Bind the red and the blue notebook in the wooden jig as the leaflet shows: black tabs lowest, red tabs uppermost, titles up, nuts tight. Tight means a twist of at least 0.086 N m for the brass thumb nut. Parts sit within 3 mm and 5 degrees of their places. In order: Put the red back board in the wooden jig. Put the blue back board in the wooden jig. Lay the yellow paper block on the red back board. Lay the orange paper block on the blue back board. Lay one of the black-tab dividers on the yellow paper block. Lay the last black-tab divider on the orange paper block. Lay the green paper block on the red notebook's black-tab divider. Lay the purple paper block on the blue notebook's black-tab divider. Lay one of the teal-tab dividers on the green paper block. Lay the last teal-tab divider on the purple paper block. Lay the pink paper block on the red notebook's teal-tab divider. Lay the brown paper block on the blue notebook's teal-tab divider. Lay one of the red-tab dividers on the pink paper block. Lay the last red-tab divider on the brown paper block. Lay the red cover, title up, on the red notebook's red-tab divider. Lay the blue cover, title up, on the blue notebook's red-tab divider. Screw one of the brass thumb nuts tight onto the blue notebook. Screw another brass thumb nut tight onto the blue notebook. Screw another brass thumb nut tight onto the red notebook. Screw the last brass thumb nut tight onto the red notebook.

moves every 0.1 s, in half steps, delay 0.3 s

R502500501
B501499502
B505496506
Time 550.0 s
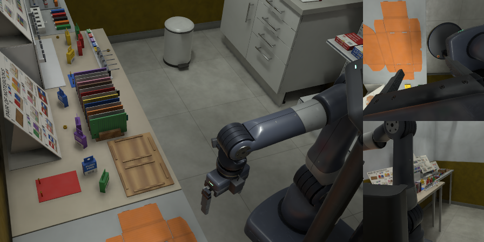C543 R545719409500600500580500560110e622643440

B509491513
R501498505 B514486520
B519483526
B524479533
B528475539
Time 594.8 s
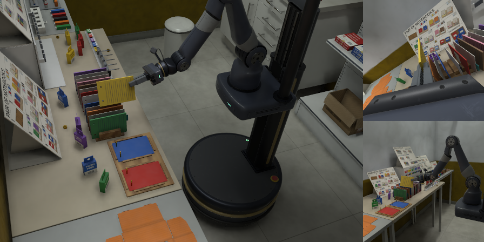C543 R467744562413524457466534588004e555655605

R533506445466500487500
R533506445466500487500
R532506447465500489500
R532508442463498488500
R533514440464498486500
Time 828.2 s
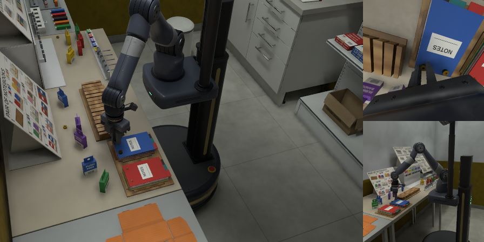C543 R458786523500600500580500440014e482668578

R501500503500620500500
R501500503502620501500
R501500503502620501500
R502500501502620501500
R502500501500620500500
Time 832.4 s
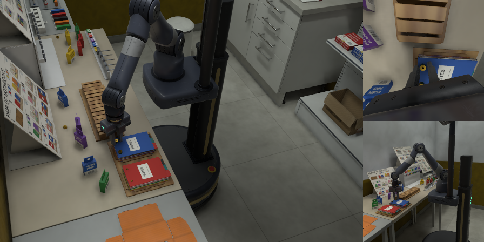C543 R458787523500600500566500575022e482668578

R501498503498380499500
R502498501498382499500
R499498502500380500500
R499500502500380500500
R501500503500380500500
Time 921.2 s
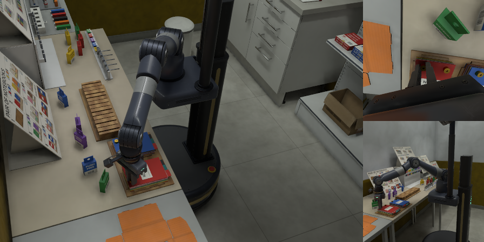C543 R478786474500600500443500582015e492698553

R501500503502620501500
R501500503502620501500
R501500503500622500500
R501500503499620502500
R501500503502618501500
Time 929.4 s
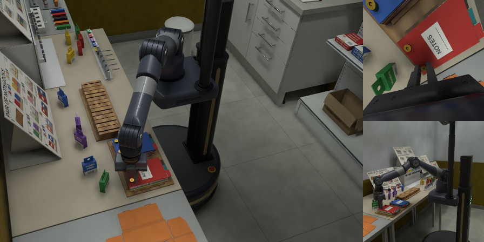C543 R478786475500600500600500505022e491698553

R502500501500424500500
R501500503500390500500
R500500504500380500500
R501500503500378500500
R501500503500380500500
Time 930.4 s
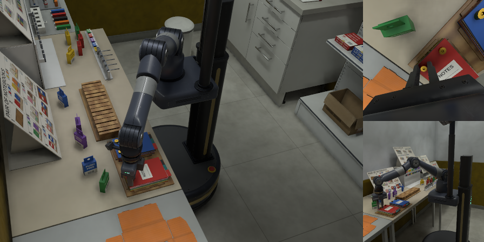C543 R478786474499600500493500600022e492698553

R502500504501380498500
R501500503500378500500
R501500503500382500500
R501500505500380500500
R500500504500378500500
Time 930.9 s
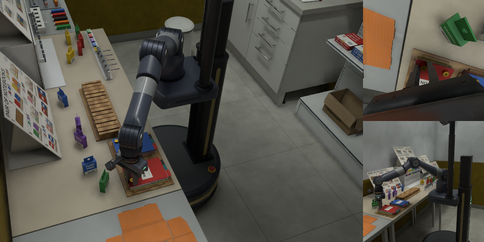C543 R478786474500600500407500536022e492698553

R500500504500378500500
R501500503501380498500
R501500503500380500500
R501500503500380500500
R503500502500380500500
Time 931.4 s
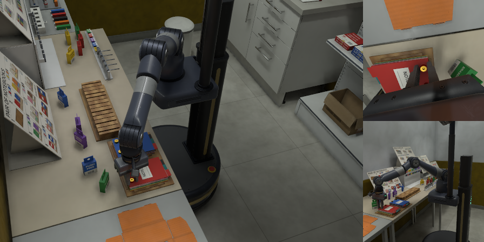C543 R478786474500600500420500440022e492698553

R502500501500378500500
R503500502500380500500
R503500502501380498500
R502500504501380498500
R501500503500378500500
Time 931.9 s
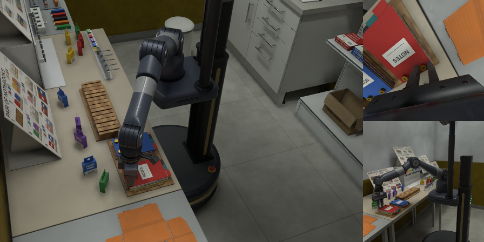C543 R477786474500600500519500402022e492698553

R501500503500406500478
R501500503500452500500
hold
hold
R502500504500528500500
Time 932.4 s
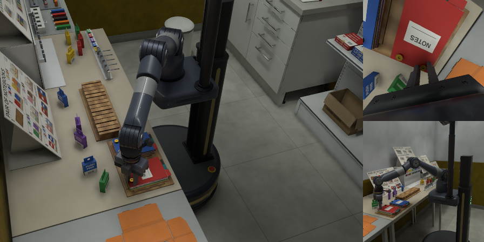C543 R478786474500600500592500461017e492698553

R502500504500576500500
R502500504500610500500
R502500504500620500500
R502500504500624500500
R503500502500624500500
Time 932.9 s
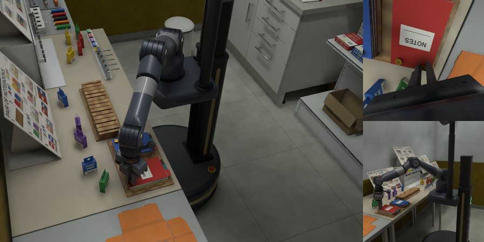C543 R478786474500600500574500433015e492698553

R503500502500622500500
R502500501500624500500
R500500500500624500500
R499500502502624501500
R499500502502626501500
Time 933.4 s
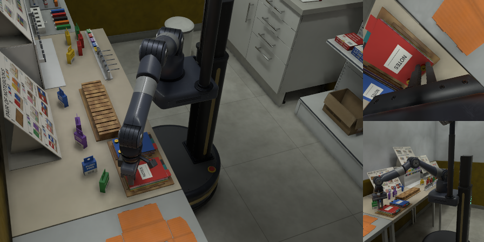C543 R478786475500600500473500404014e492698553

R501502503500624500500
R501502503499622502500
R501502503502622501500
R501502503502624501500
R501502503500622500500
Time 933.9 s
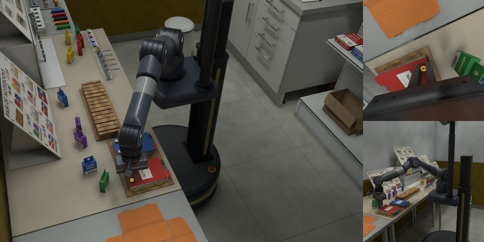C543 R478786474500600500401500484014e492698553

R501502503499622502500
R501502503502624501500
R501502503502624501500
R501502503499626502500
R501502503499626502500
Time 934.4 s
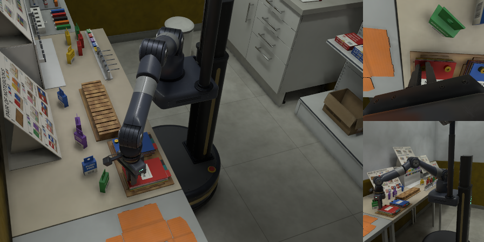C543 R478786475500600500451500587014e492698553

R501502503502626501500
R502502501502624501500
R502502501501624503500
R501502503502624501500
R501502503500622500500
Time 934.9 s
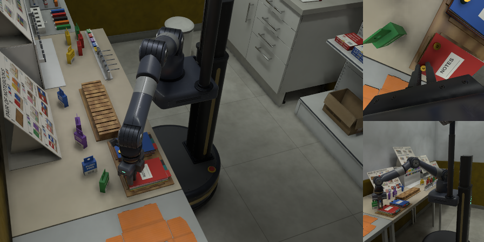C543 R478786475500600500558500581014e492698553

R501502503499596502500
R499502502502550501500
R499502502502516501500
hold
hold
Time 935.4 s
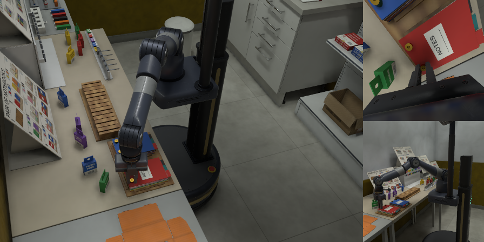C543 R478787475500600500600500508014e491698553

hold
R501502503500502500510
R501502503500502500508
hold
hold
R500502500502474501500
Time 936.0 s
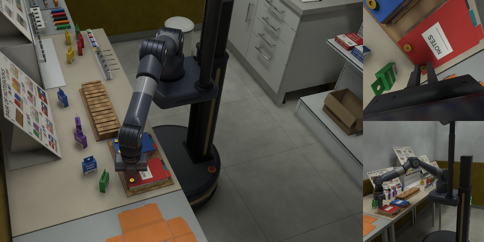C543 R478786475501600500600499506022e491698553

R500502500500426500500
R501502503500392500500
R500502507500382500500
R501502505500382500500
R500502504500380500500
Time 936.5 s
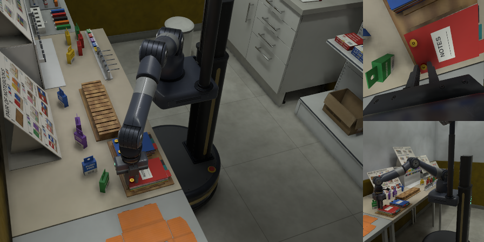C543 R478786474500600500586500551022e492698553

R500502504500380500500
R501502503501380498500
R501502503503380499500
R502502504500380500500
R504502505500380500500
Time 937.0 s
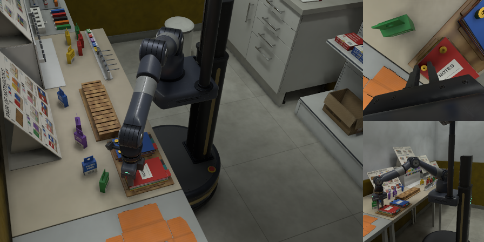C543 R477786474500600499492501600022e492698553

R504502505503380499500
R502502504503380499500
R501502505501378498500
R501502505501378498500
R501502505500378500500
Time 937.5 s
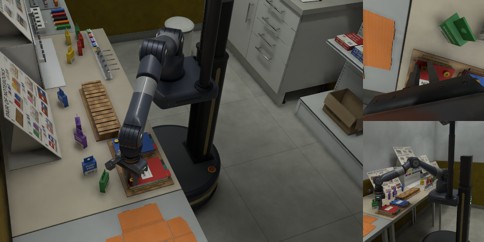C543 R478786474500600500407500537022e492698553

R501502505500378500500
R502502504502378501500
R501502503502380501500
R502502501500380500500
R502502501501380498500
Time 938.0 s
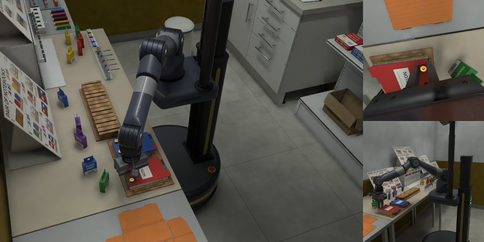C543 R478786475500600500427500431022e492698553

R503502502501380498500
R505502503501378498500
R507502504500376500500
R504502505500378500500
R504502505501380498500
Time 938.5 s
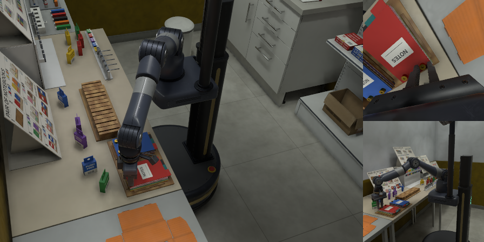C543 R477786474500600500518500402022e491699553

R502502504501404498478
R501502505500456500500
R501502505502488501500
hold
R502502504500528500500
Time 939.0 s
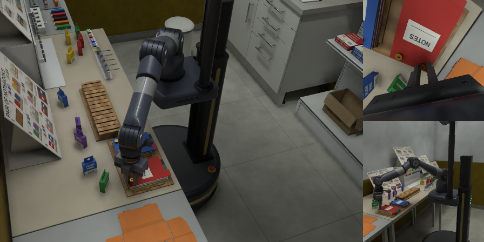C543 R478786474500600500592500461016e492698553

R502502504500576500500
R502502504500610500500
R502502501500622500500
R502502501502624501500
R502502501502624501500
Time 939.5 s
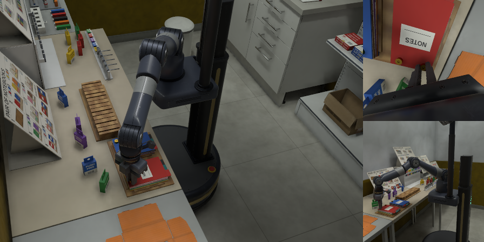C543 R477786475500600500567500425014e491698553

R503502499499624502500
R503504499499624502500
R502504501500624500500
R502502501500624500500
R502504501500624500500
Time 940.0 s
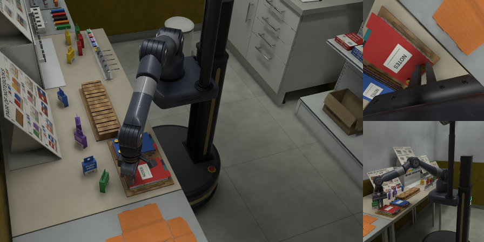C543 R478786475500600500472500404014e492698553

R502504501500622500500
R500504500500622500500
R500504500500624500500
R500504500499626502500
R500504500499624502500
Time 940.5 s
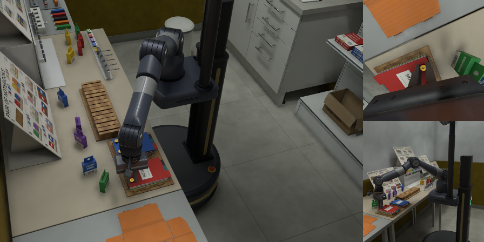C543 R478787475500600500400501494014e491698553

R500504500499624502500
R500504500502624501500
R500504500502624501500
R499504502499626502500
R499504502499622502500
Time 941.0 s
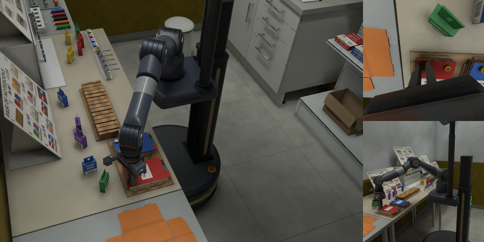C543 R478787475500600500451500587014e492698553

R499504502500624500500
R499504502500624500500
R499504502502624501500
R499504502502626501500
R501504503501624503500
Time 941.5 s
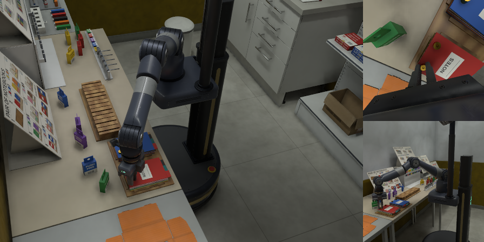C543 R478787474500600500548500588014e492698553

R501504503499596502500
R501504503500550500500
hold
hold
hold
